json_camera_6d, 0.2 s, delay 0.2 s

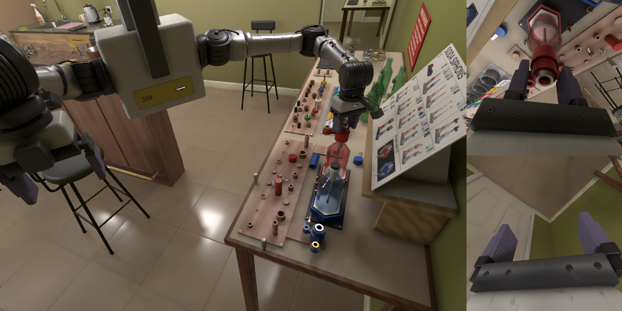R -272 39 410, 10 76 65, 90 -35 27, 94. L 371 -102 841, 10 76 65, -96 25 -14, 44. Base. Camera 751, -10 -76 -65
{"right": {"position": [-0.272, 0.039, 0.410], "rotation": [-0.434, -0.550, 0.714, 0.895, -0.353, 0.272], "gripper": 0.094}, "left": {"position": [0.371, -0.102, 0.841], "rotation": [0.264, 0.605, -0.751, -0.959, 0.249, -0.136], "gripper": 0.044}, "base": [0.000, 0.000, 0.000]}

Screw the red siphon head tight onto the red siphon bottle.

{"right": {"position": [-0.272, 0.039, 0.410], "rotation": [-0.434, -0.550, 0.714, 0.895, -0.353, 0.272], "gripper": 0.094}, "left": {"position": [0.371, -0.102, 0.841], "rotation": [0.265, 0.605, -0.751, -0.959, 0.250, -0.137], "gripper": 0.025}, "base": [0.000, 0.000, 0.000]}
